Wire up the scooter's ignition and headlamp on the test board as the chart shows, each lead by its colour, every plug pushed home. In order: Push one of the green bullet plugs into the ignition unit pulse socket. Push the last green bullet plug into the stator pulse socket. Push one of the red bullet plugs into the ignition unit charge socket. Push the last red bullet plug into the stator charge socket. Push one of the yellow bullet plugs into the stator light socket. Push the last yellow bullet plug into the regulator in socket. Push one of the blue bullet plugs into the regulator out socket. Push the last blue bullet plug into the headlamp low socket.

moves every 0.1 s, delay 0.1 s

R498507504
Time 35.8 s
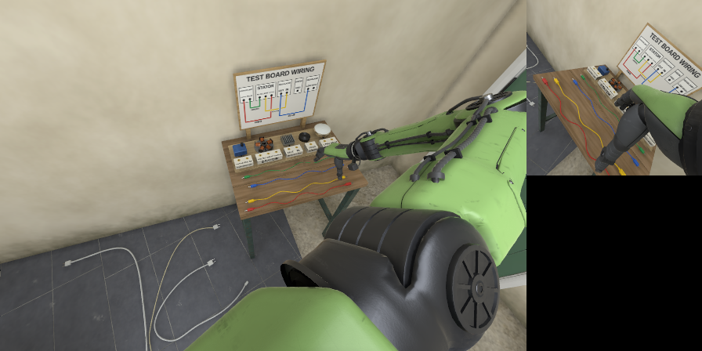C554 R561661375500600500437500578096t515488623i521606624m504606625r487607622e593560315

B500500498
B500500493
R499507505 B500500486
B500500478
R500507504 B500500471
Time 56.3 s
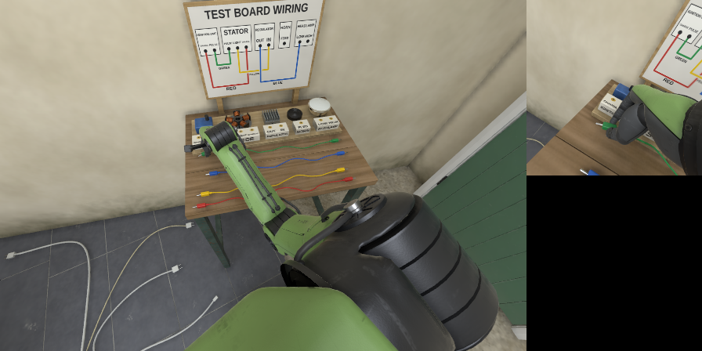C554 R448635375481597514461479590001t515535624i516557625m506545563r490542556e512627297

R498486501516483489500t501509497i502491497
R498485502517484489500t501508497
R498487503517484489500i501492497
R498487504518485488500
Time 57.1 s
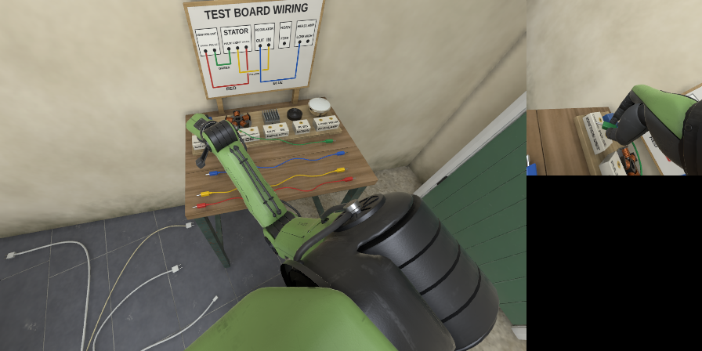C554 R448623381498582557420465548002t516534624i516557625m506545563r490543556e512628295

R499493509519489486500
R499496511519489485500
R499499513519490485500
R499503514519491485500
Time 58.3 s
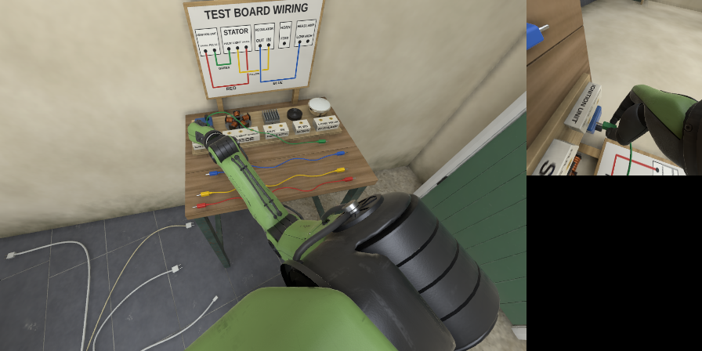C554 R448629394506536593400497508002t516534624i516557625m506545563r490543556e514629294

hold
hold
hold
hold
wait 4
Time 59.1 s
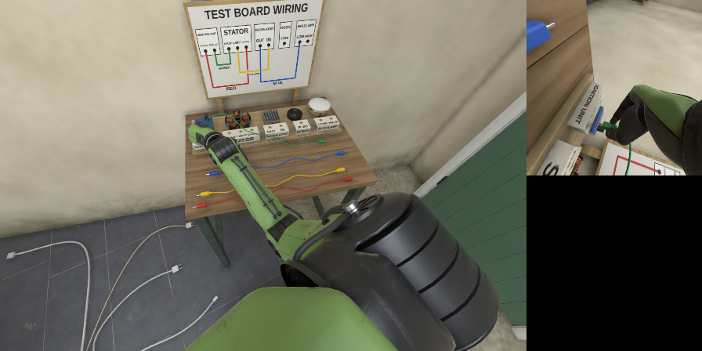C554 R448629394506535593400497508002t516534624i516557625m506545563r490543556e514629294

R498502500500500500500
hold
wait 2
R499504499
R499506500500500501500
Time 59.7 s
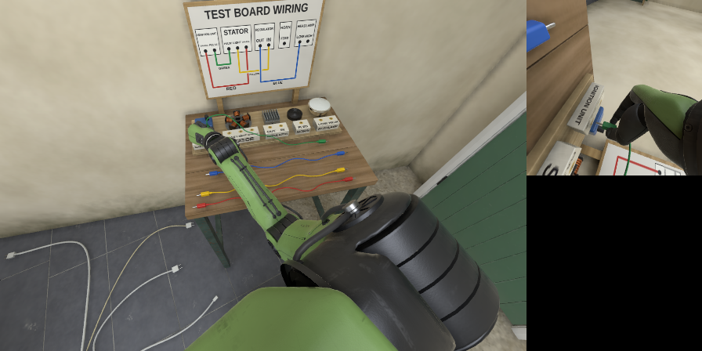C554 R448630394506535593400497507002t516534624i516557625m506545563r490543556e514629294

R499507500
R499505500
R499505499
R499506499
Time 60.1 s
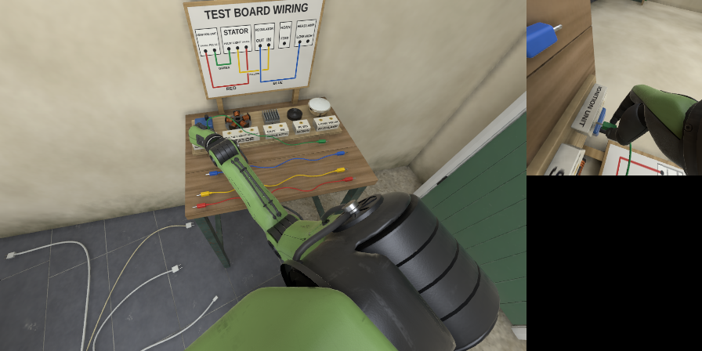C554 R448632394506536593400496507002t516534624i516557625m506545563r490543556e514629293

R499507500
R499507500
hold
Rt501510497i502489496
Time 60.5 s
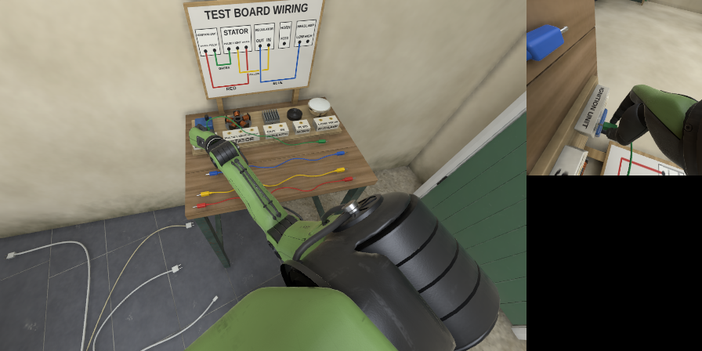C554 R447633395505535593400496507001t515535624i516557625m506545563r490543556e514629293

Rt501512497i502487496
Rt502514496i503486494
Rt503515495i503484493
Rt503517494i503482492
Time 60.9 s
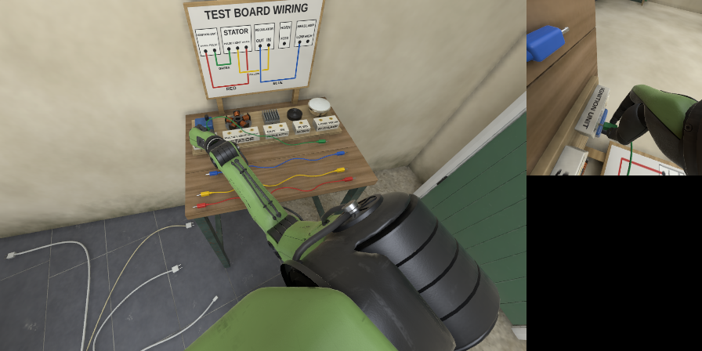C554 R447633395505535593400496507001t515535624i517557625m506545563r490543556e514629293

Rt503518493i503481492
hold
R500504500t504522492i504479491
R501507500t504525489i504473486
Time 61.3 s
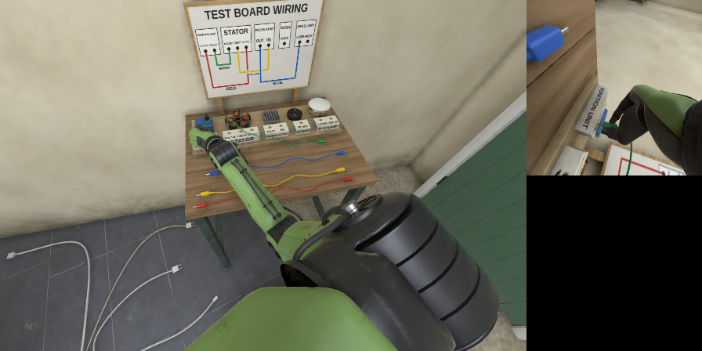C554 R447633395505535593400496507000t515536624i518557625m506545563r490543556e514629293

R502510501t504526489
R503513501
R503514500
R503515500
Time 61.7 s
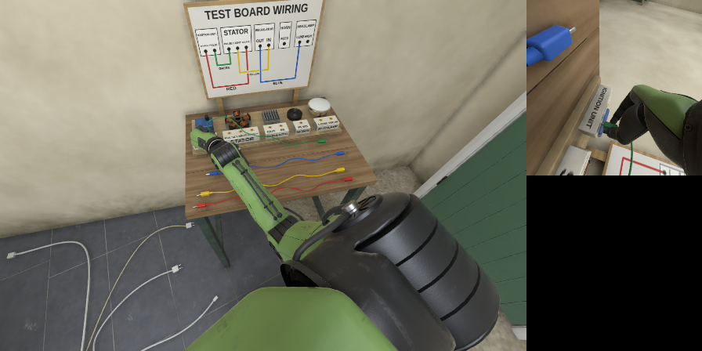C554 R448635395505534594400495507000t514536624i516557625m506545562r490543556e515629293

R504516500
R505516501
R504514501t506526489
hold
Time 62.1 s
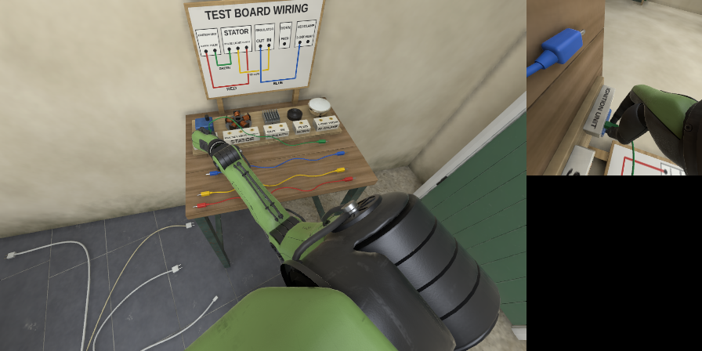C554 R449636395505534594400495507000t514538623i516558625m506545562r490543556e516629293

R501512501
R500512501
R499511501
R499509501
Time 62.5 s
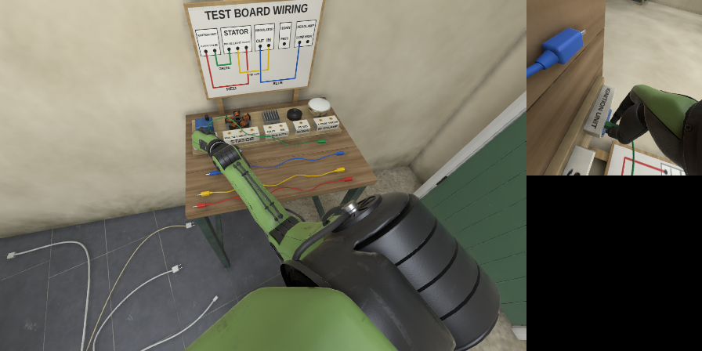C554 R448636395505534594400495507000t513537623i516558625m506545562r490543556e515629293

R499507500t508524489i506471485
R500506500
R500507500
hold
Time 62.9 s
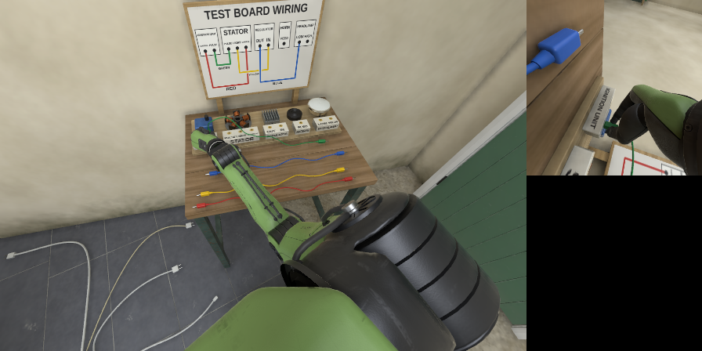C554 R448636395505535594400495507000t514537624i516557625m506545562r490543556e515629293

hold
R500507500t503513495i502485494
R500506500t500500501i500499500
R500505500t500499500i500501500
R500504500t501498500i500503500
R500502501t501497499i500503499
R500499499t501491500i500508500m500500502r500499502
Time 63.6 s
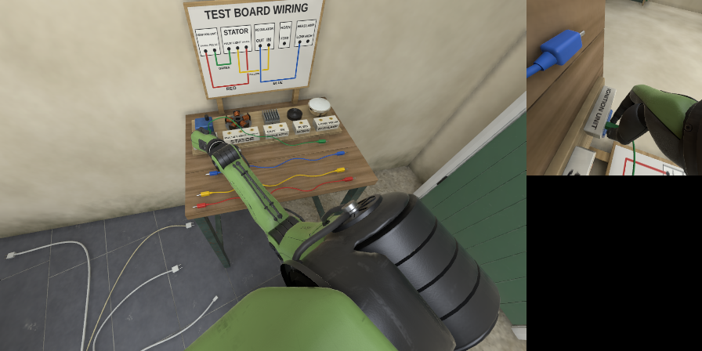C554 R449637394506536593400496507004t514534624i516561625m506545562r490543556e515629293

R500493494t500489500i499511500m500497504r500499505
R503488488500500501500i499508501m500500505r500497506
R513482482500501502500m500500506r500498506
R526478481500502502500m500500506r500499505
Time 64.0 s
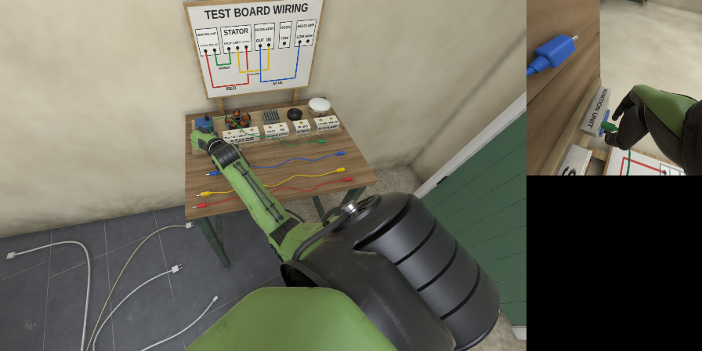C554 R450633391505536593400495507018t514524624i515571625m506544567r490540561e518631290

R540478484498504503500m500499506r500500504
R551480490495507503500
R557484496490511504500t501500501
R558488500487515505500m500501501
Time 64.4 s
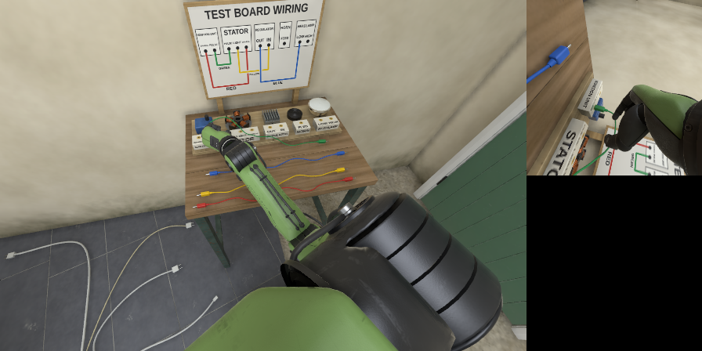C554 R467624385510540591401492515019t514523624i515571626m507543573r490540566e536631291

R558492504485519505500
R558495506485523505500
R558497509486526505500
R557500510488528504500
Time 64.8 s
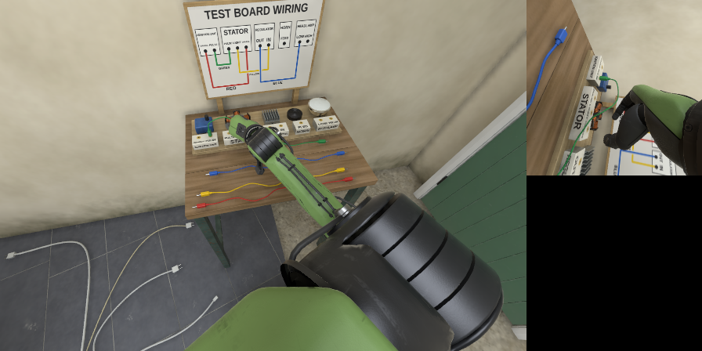C554 R492621386530559575410490543019t515523625i515571626m507544574r490540566e555622301

R555502511490529504500
R554505512491529503500
R554508513493530503500
R555511514494530503500
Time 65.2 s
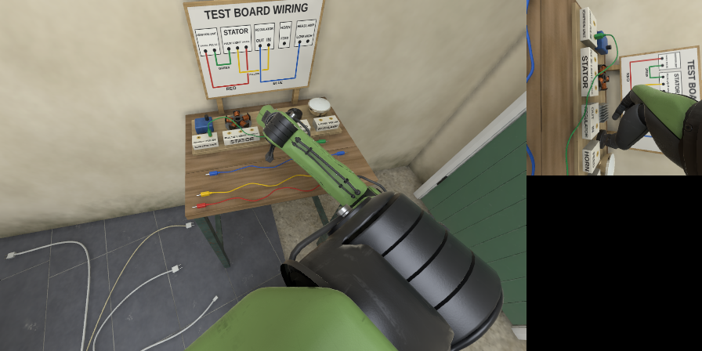C554 R516621390551570549434495575019t515523625i515571626m507544574r490540566e565612308

R554513515496530503500
R552516515496529502500
R547520514497526502500
R540523512497522502500
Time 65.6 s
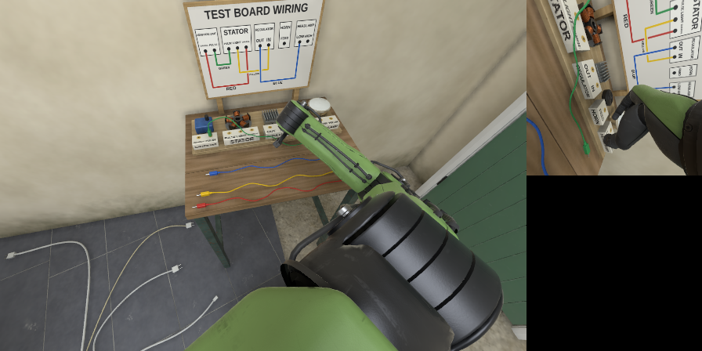C554 R539627395562575521470498596019t515523625i515571626m507544574r490540566e569606312

R529525509498516502500
R520525506499510502500
R510522504500505502500
R504518503
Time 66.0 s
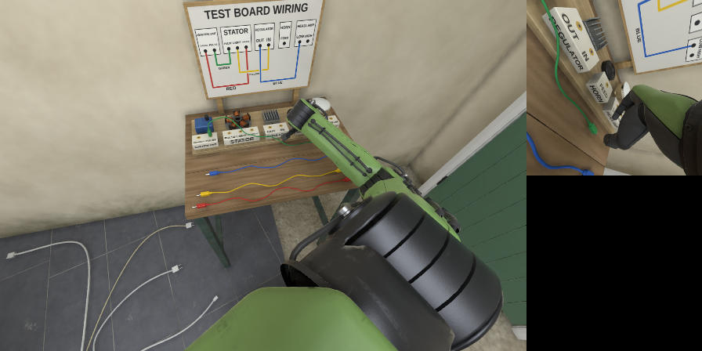C554 R551636397562578506491500600019t515523625i515571626m507544574r490540566e569606312

R499512502
R497507501
hold
hold
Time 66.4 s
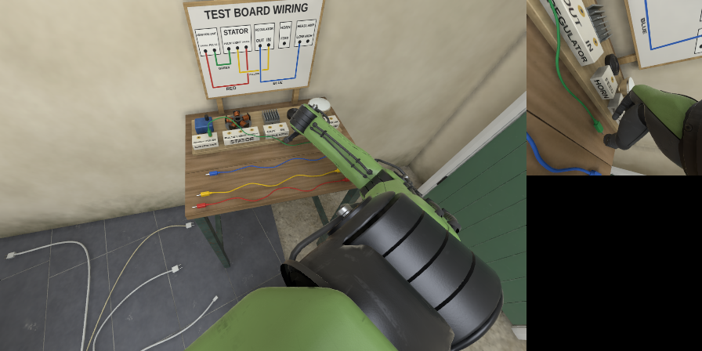C554 R552639398562579506491500600019t515523625i515571626m507544574r490540566e569606311

hold
hold
hold
R496504501500500500500
R495504502
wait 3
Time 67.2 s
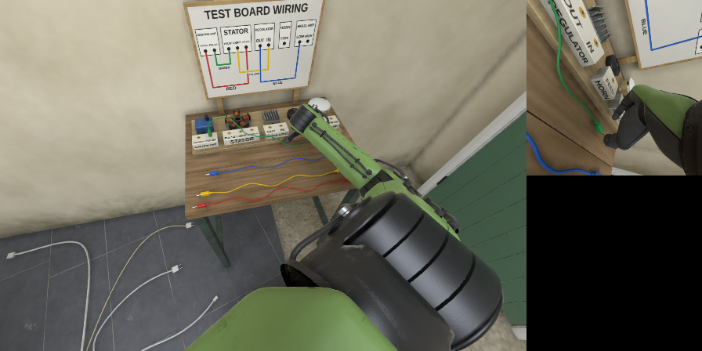C554 R552639398561579506491500600019t515523625i515571626m507544574r490540566e569606312

R499512502500501501500t500505500i500494500
R502520504500502502500t500506500
R502523504500501502500i501493500
R501519504500500502500t500505500i501493500
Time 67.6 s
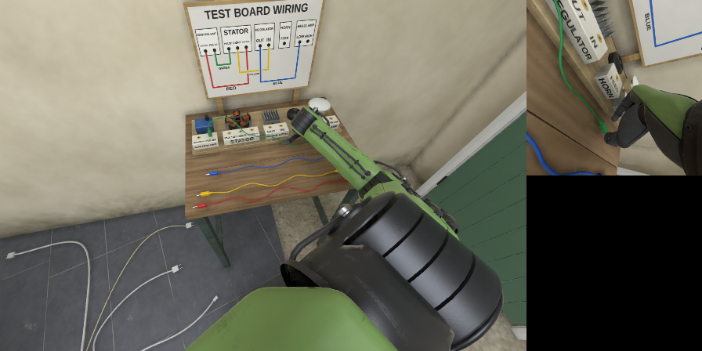C554 R554644399559580504492500600011t515528625i515565626m507544574r490540566e568607311

R499515503t500505500i501493500
R498511502i500493500
R497508501t499505500i500493500
R497506500t500505500i501493500
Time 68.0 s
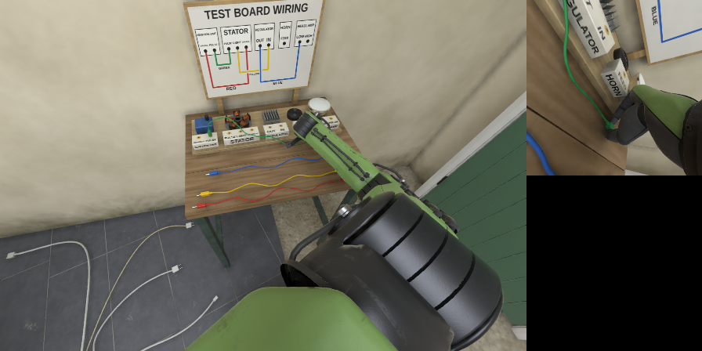C554 R554648399558581505492500600003t515533625i516558626m507544574r490540566e568608310

Rt500503499i501495498
R497506501500501500500t501510496i502488495m500500498r500501499
R497506501t502516494i503481492m500500497r500500497
Rt502519493i504480491m500500497
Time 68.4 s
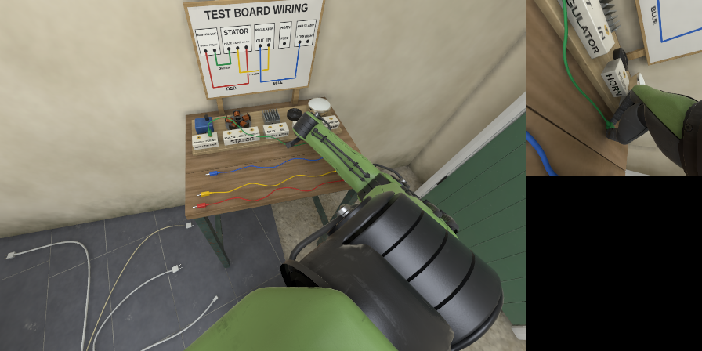C554 R554648399558581505492500600000t515535624i516557626m507544572r490540564e568608310

Ri504480492m500500497r500500497
Rm500500497r500500497
Rt503518494m500500497
Rt507518494i494483492m500500497r500500497
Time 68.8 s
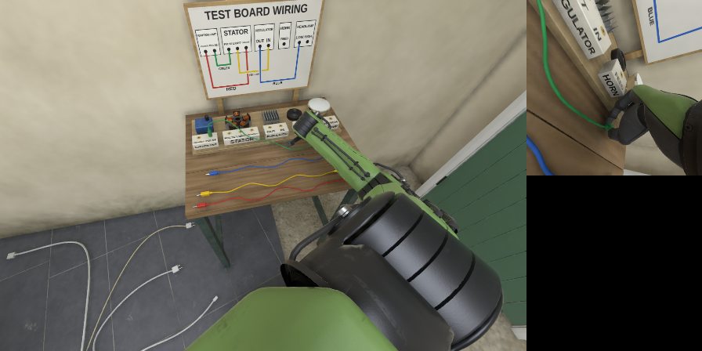C554 R554647400558581505492499600000t509537623i526550624m507544568r490540561e568608311

Rt512517494m500500497
Rt508516495i493488495m500500497r500501497
hold
Ri496486494m500500497r500501498
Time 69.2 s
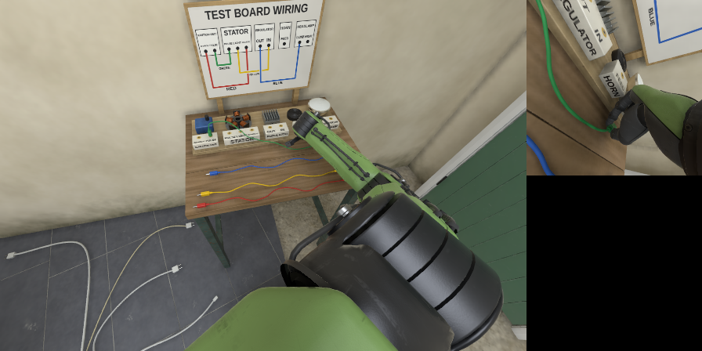C554 R554648399558581505493500600000t507536623i517554626m507544565r490541558e568608311

Rt510517495i503480491m500501498r500501499
Rt506511497i502488495m500500499
Rt500501500i497497499m500500501r500500501
Rt499499500i498502500r500499501
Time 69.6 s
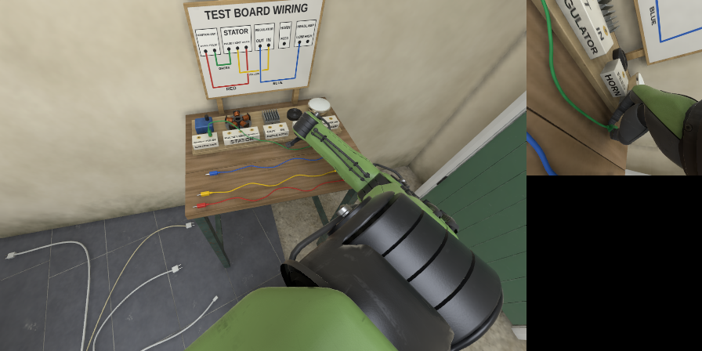C554 R554648399558581505492500600000t506533624i517553626m507544564r490542557e568608310

Rt500499499i499504500
Rt501498499i499506500m500500501
Rt502496500i498510500m500500502r500500501
Rt506496500i498510500m500501504r500499504
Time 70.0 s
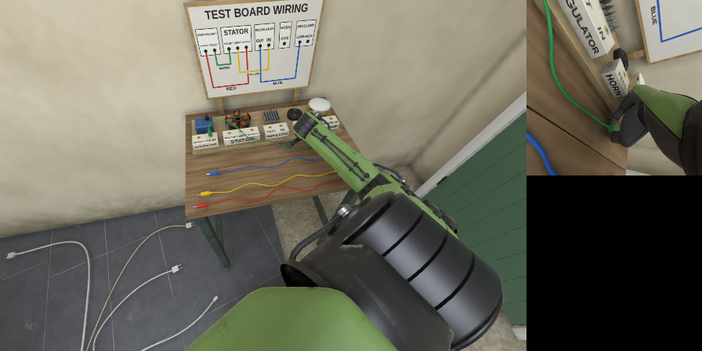C554 R554648399558581504492500600005t507531623i516557625m507544565r490541558e568608310

Rt507497501i498510501m500501504r500499506
Rt506501501i499507501m500501504r500499506
Rm500498505r500500504
hold
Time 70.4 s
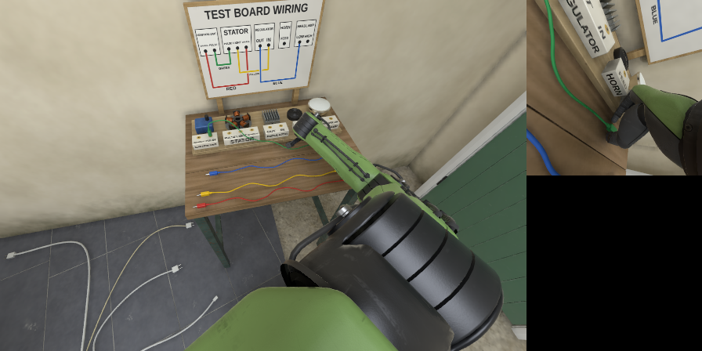C554 R554648399558581504493500600010t514529624i515564625m507545570r490540564e568608310

Rt501501500m499499504r500501501
Rt501501500r500500501
Rt501506499i500497499m500500501
Rt501510498i501492498m500500497r500500497
Rt502510497i502490497
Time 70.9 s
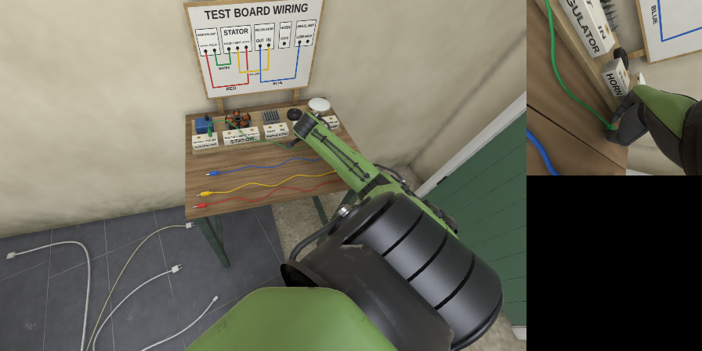C554 R554648399558581504492500600001t515536624i516561624m506543572r490540564e568608310

Rt501508498m500500497
Ri501493498m500500497r500500497
Rm500500497
Rm500500497r500500497
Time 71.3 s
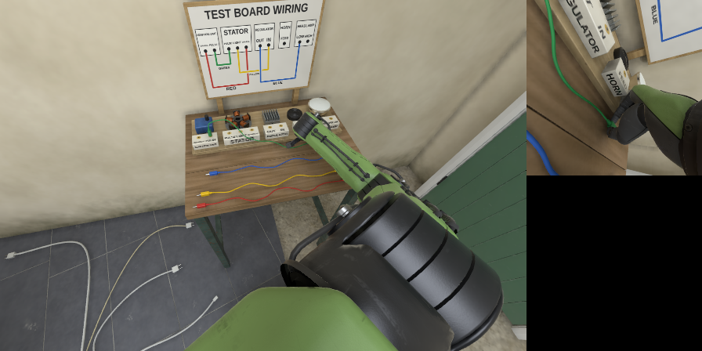C554 R554648399558581504493500600000t515537623i516560624m506544569r490540561e568608310

R496501499501501501500t501507498i501492498m500500497r500501497
R493491494505505503500t502512496i502488496m500500497
R489479487508509505500t501508497i501492498m500500497r500501497
R482470476509511506500t501505498i501495499m500500497
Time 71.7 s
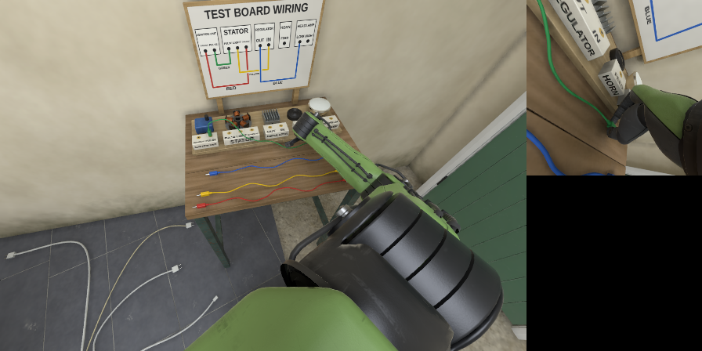C554 R553643396555583506499494600000t515537623i516560624m506544566r490541558e571607309

R476469468508511507500t501506498i501493498m500501498r500501498
R471472462507509508500t501508497i502491497m500501498
R468478460506507510500t501510496i502489496m500501499r500502499
R464482459505506512500t501512495i502487495
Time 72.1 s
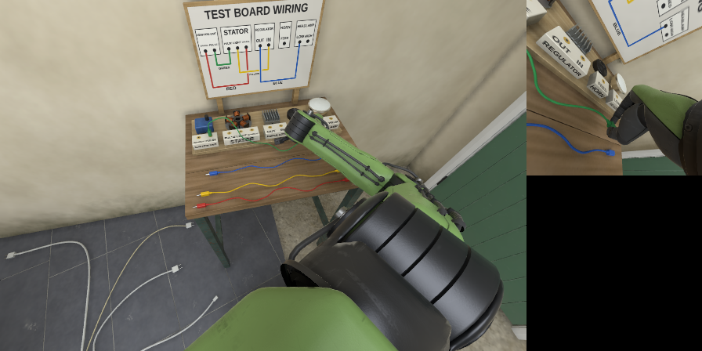C554 R543631381546589509513484598000t515537623i516559624m507545563r490543556e576605307

R460485461504504514500t501514495i502486495
R456488465504502517500t501515495i502485494
R452490471504502520500t502515495
R448491480504501523500i502484494
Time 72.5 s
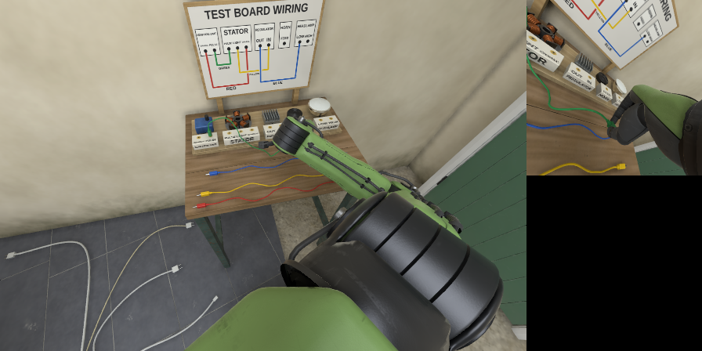C554 R526625367524596513521481596000t515538623i516559624m507545563r490544555e571611304

R446491490505501525500t502514495i502486495
R446492501505501525500t502512496i502488496
R447493510505501525500t501506498i501493498
R448494519505502525500t501505499
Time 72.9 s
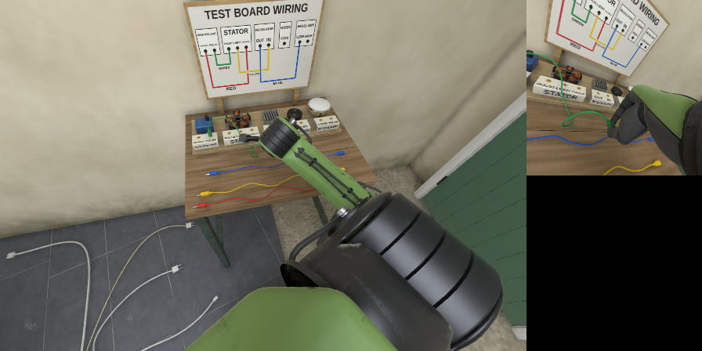C554 R504621367490597520529484594000t515537623i516560625m507545563r490544555e558619303

R450496525505502524500t501507498i501491497
R453498529504503523500t501510497i502489497
R456501533504503522500t501513496i502488496
R458505536504504523500t502515495i503486495
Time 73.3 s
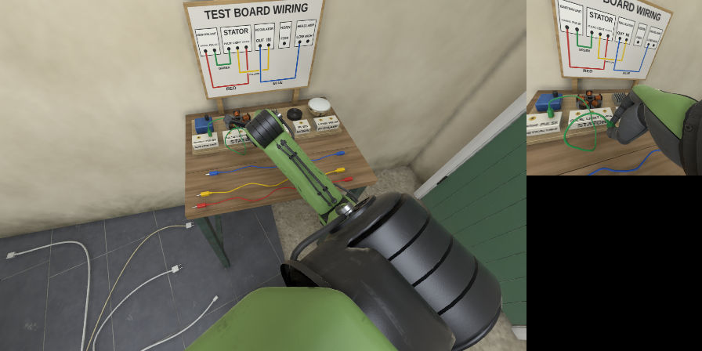C554 R482619381457586527538490592000t515537623i516559625m507545563r490544555e543623305

R462510537504504523500t502516494i503484494
R467516536503505522500
R474521532503505521500t502517494i502482493
R482523525503504518500
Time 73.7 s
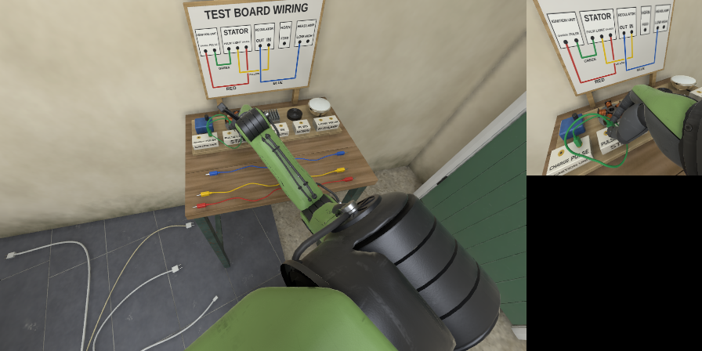C554 R468624395435568533545500589000t515538623i517559625m507545563r490544555e534624305

R490522517502504515500
R496518510501503511500
R499513505501502507500t502516494i502484494
R500507502t502510497i502489497
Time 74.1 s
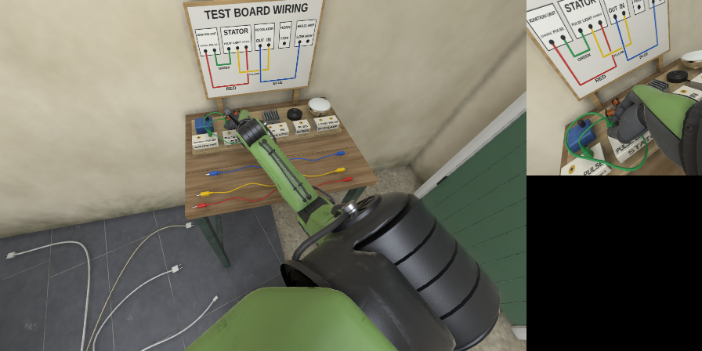C554 R466629399427559536548505588000t514538624i516559625m507545563r490544555e534625304

Rt501506498i501493498
Rt501507498i501492498
R498502499
hold
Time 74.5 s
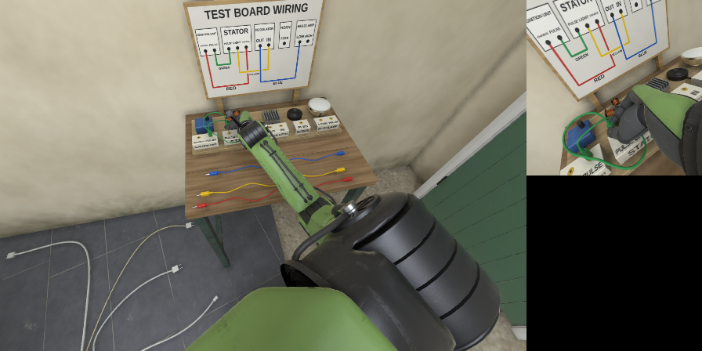C554 R467629399427558536548505588000t514537624i516560625m507545563r490544555e534625304

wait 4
R499501498
hold
hold
hold
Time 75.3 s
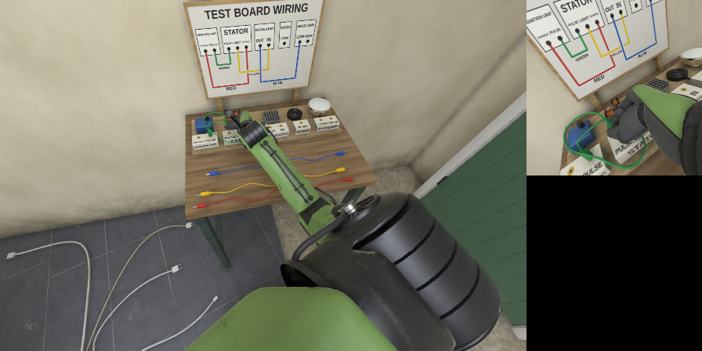C554 R467629399427558537548505588000t514537624i516560625m507545563r490544555e534625304

R499504499499501500500
R500505499499501501500
R499505499
R498505499
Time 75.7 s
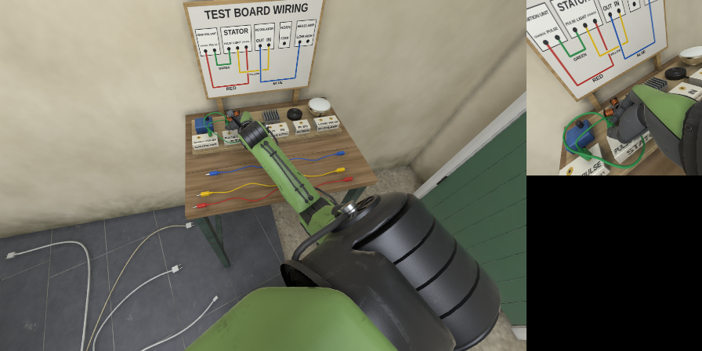C554 R467630399427558537549506587000t514537624i516560625m507545563r490544555e535625303

R498506499
R498507499
R498507499
R498508499
